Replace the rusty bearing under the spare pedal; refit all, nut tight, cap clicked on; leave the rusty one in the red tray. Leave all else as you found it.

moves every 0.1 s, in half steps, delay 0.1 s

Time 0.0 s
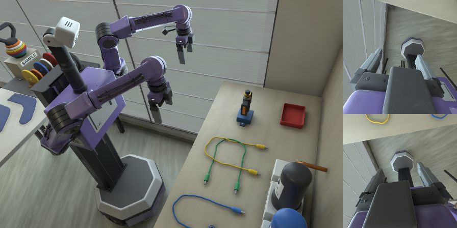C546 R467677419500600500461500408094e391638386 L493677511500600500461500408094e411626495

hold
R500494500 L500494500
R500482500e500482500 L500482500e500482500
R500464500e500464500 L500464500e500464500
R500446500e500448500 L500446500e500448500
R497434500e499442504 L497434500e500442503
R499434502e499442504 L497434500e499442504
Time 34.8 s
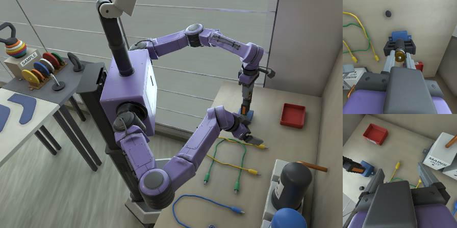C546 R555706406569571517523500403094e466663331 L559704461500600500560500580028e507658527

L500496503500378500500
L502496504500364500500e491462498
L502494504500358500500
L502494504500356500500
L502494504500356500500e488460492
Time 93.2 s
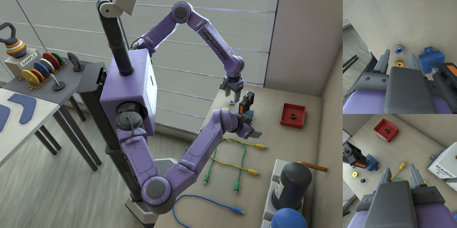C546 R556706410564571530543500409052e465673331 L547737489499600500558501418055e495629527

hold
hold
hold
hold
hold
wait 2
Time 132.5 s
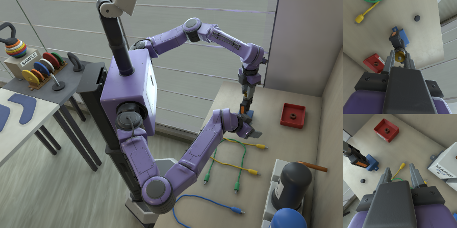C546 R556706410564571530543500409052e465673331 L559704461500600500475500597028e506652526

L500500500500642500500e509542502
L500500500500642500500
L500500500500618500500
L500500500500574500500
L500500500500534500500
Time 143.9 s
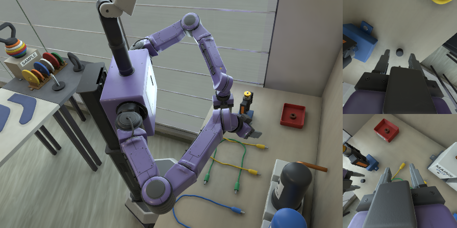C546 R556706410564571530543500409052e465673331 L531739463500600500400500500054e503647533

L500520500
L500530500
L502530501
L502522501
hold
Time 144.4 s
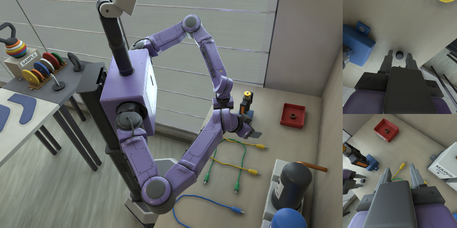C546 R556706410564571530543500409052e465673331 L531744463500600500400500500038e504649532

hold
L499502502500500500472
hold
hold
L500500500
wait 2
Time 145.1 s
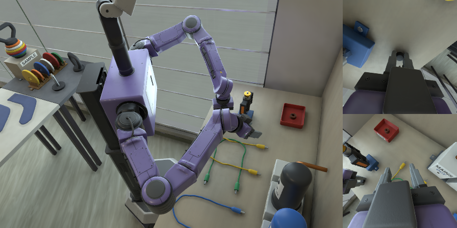C546 R556706410564571530543500409052e465673331 L531745463500600500400500500021e504649532

L500470500
L500436500e488470514
L500398500e480452520
L500374500e473442522
L500362500e469438518
L503358500e467438514
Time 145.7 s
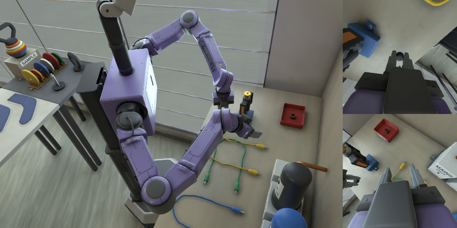C546 R556706410564571530543500410052e465673331 L532728463500600500400500500021e500640535

L511358499e468444507
L525362498e473452498
L551376496e484468481
L577396493e498484462
L607432489e517510443
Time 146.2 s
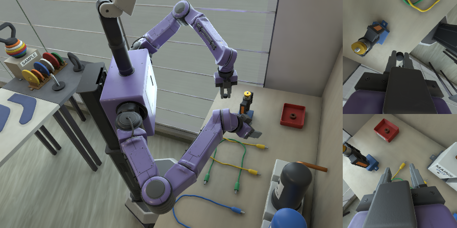C546 R556706410564571530543500409052e465673331 L537701463500600500400500500021e496631534

L621466488e529530430
L608502490e531542437
L580524495
L547526498
hold
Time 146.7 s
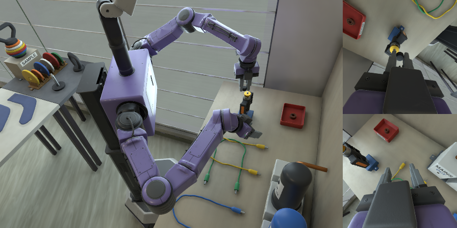C546 R556706410564571530542500409052e465673331 L557696461499600500400499500021e501638522

hold
hold
hold
hold
hold
hold
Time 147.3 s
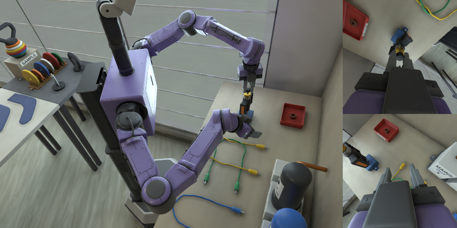C546 R556706410564571530543500409052e465673331 L559698461500600500400500500021e501638522

hold
L500504500
L502508501
L500512503
L500514503
hold
L500506500
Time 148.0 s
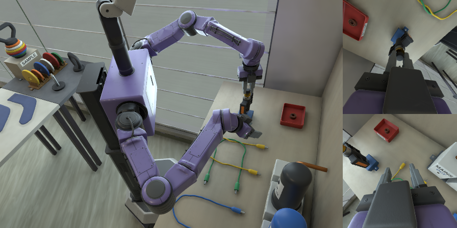C546 R556706410564571530543500409052e465673331 L559700461500600500400500500021e502639522

L500502500
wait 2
L500508500
L500516500
L500522500
L500526500
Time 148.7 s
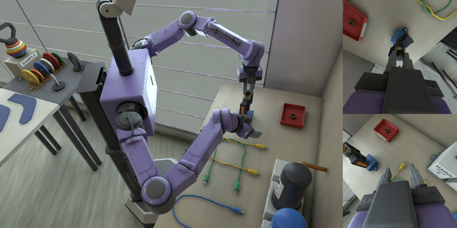C546 R556706410564571530543500409052e465673331 L559701461500600500400500500021e502639522

hold
hold
L500520500
L500512500
L500504500
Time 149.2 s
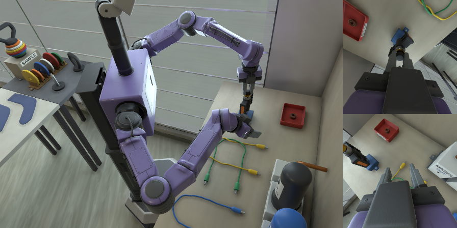C546 R555706410564571530543500409052e465673331 L559701461501600500400501500021e502639522

L500498500
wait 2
L500498500
hold
L500498500
hold
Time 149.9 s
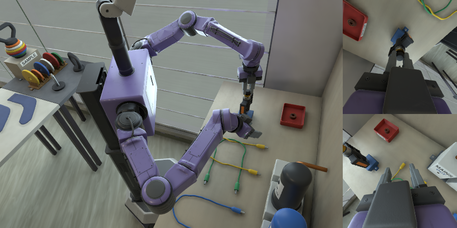C546 R556706410564571530543500409052e465673331 L559701461500600500400500500021e502639522

hold
L500492500
L500488500
L500488500
hold
L499504502
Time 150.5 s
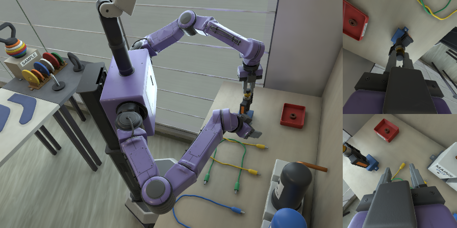C546 R556706410564571530543500409052e465673331 L559699461500600500400500500021e501638522

L499514502
L500522500
L500524500e506514505
L500524500
L500530500
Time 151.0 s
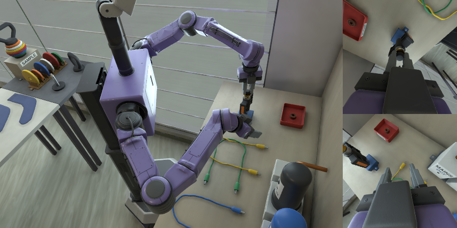C546 R556706410564571530543500410052e465673331 L559701461501600500400501500021e502639522

hold
L500530500
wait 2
L500520500
L500512500
L500504500
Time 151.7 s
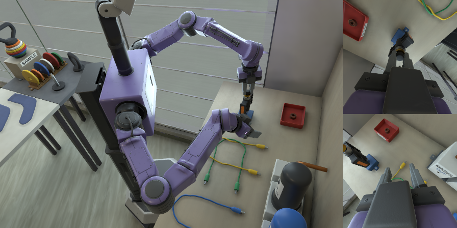C546 R555706410564571530543500409052e465673331 L559701461501600500400501500021e502640523

L500498500
L500496500
hold
hold
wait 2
L500496500500500500539
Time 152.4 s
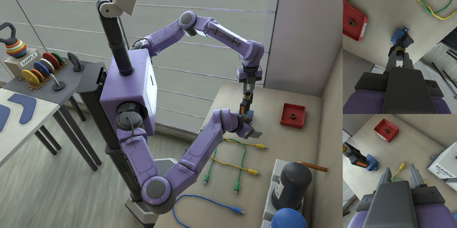C546 R556706410564571530543500409052e465673331 L559701461500600500400500500021e502639522

hold
hold
hold
L500488500
L500462500
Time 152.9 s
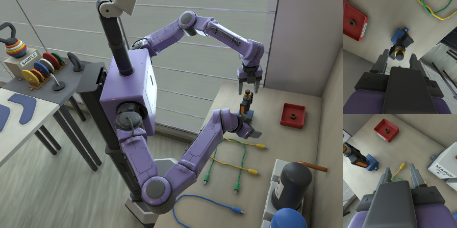C546 R556706410564571530543500409052e465673331 L559700461500600500400500500060e502639522

L487436510
L462422523e476458535
L442430537e468454559
L433452545e466460571
L442476540
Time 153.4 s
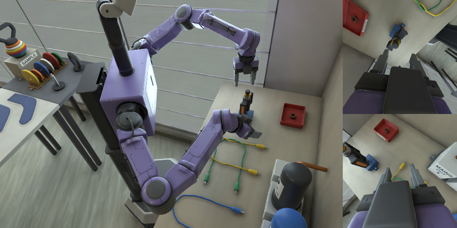C546 R556706410564571530543500410052e465673331 L552687466501600500400501500060e497631530

L464492524
hold
L493502502
hold
hold
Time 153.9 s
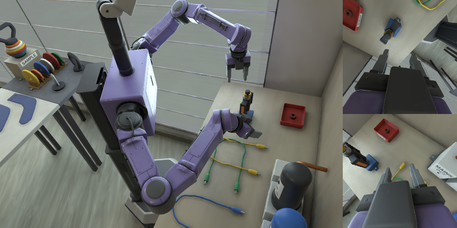C546 R556706410564571530543500409052e465673331 L547687469500600500400500500060e494629534

hold
hold
hold
hold
hold
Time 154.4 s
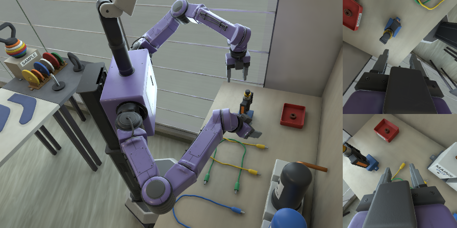C546 R556706410564571530543500409052e465673331 L547687469500600500400500500060e494629534

hold
hold
hold
hold
hold
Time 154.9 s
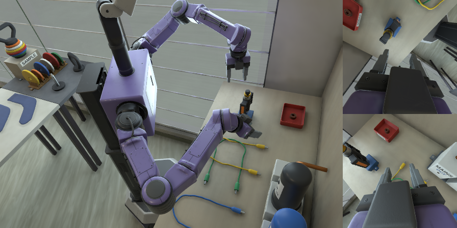C546 R556706410564571530543500409052e465673331 L547687469500600500400500500060e494629534

done
